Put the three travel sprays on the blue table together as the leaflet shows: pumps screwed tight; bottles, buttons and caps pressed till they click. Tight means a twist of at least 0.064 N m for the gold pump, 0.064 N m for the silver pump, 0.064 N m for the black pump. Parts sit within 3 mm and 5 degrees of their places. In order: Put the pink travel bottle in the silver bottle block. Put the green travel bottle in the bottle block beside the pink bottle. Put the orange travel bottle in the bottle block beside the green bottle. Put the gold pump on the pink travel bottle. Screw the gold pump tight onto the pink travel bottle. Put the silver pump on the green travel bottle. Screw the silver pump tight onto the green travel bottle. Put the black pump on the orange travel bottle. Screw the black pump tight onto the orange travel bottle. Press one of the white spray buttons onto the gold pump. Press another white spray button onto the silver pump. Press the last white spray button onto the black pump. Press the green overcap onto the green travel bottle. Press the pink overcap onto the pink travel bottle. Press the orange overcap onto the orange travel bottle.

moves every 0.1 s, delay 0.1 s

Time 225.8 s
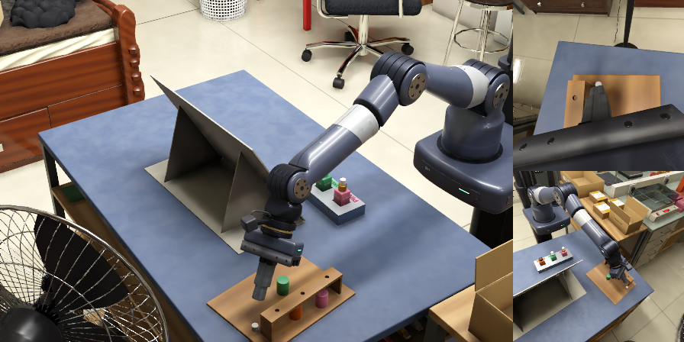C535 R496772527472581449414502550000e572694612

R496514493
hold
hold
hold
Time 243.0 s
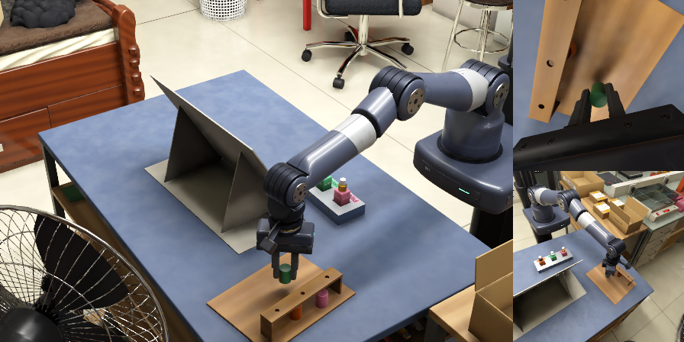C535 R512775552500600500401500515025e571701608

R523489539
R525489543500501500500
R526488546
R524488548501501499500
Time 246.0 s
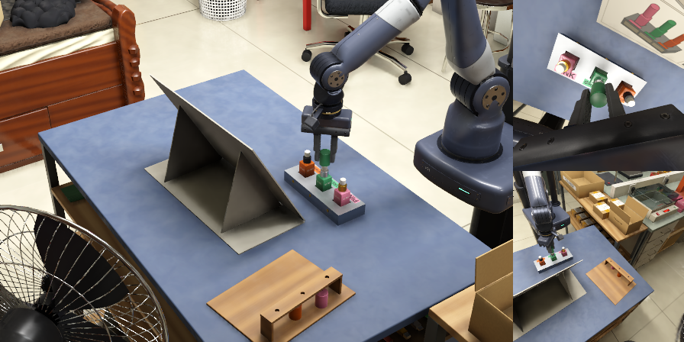C535 R538760633500600500402500521025e599648655

R501507501
hold
R500499500
R500500500
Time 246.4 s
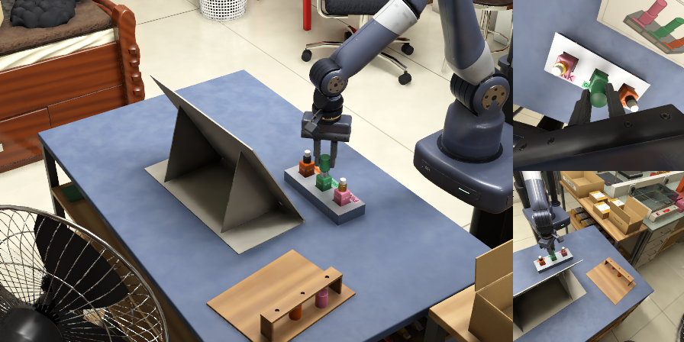C535 R538763633500600500402500521025e597649655

hold
R500502500
R500505500
R500508500
R500510501
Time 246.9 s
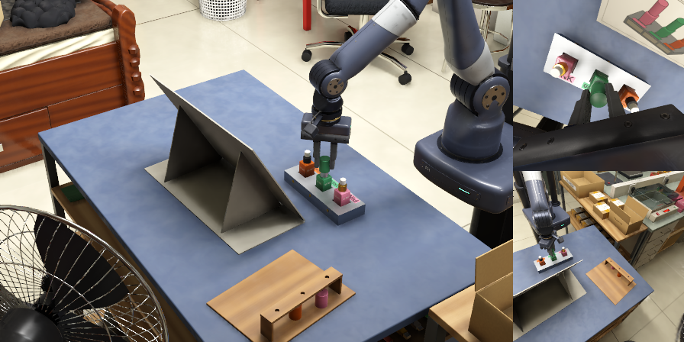C535 R538765633500600500402500521025e596649654

R500509500
R501507500
R501507500
R501509500
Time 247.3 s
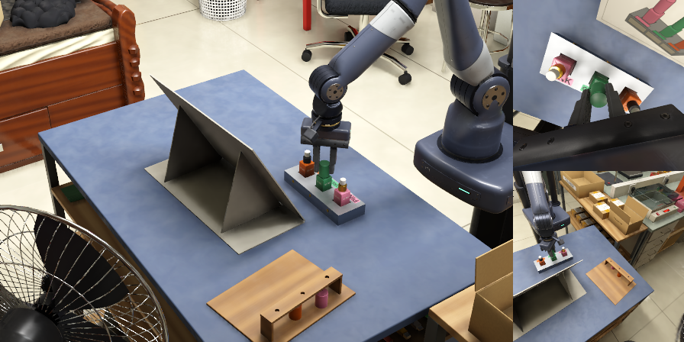C535 R538767633500600500402500521025e594650653

R500509500500500500500
R500509500
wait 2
R500503500
R500499500
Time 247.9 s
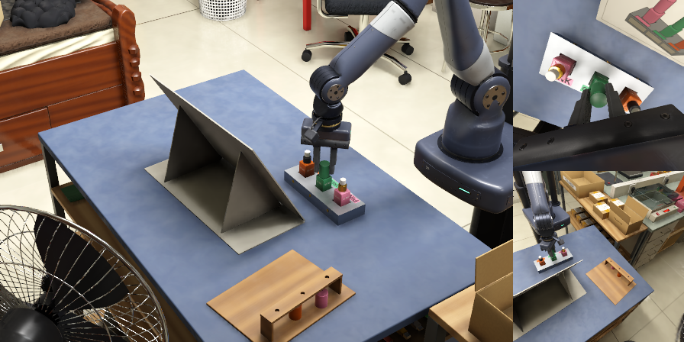C535 R538768633499600500402499521025e594650653

R501498500
hold
hold
R500499500500500500515
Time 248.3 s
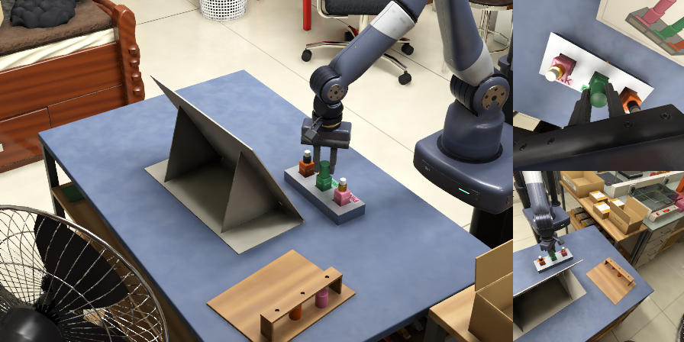C535 R538768633499600500402499521025e594650654

R500500500
hold
hold
hold
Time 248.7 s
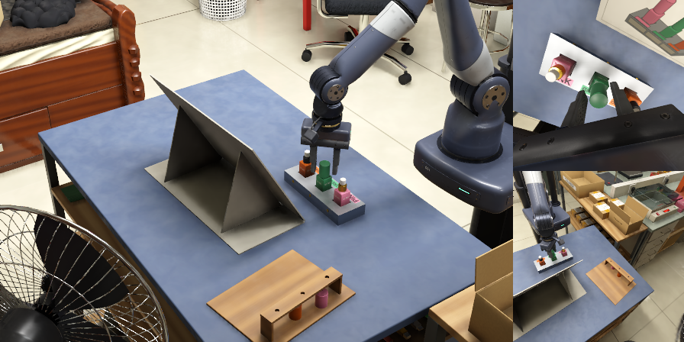C535 R538768633499600500402499521040e594650653

R501485499
R502472494500499500500
R506477479503494504500
R509491464507488507503
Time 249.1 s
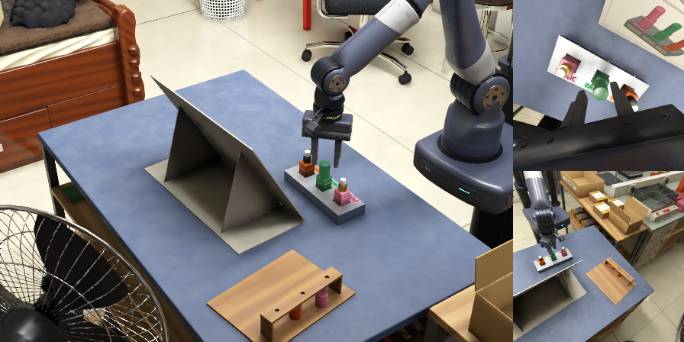C535 R538760631498600501402498519040e598648654

R510498457508486508500
R509499457508487508500
R509499456509487508500
R508499455509487507500
